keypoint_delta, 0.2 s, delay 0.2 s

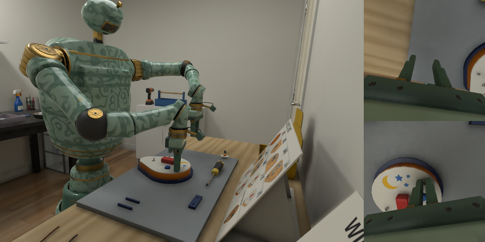R -5 325 748, 0 100 -1, -15 -1 -99, 8. L 74 264 1035, 0 100 0, -40 0 -91, 38. Base. Camera 1150, 1 19 98, 100 -4 0

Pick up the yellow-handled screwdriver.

R499480499502501515498500486 L520502444488500508514500492 B500500500
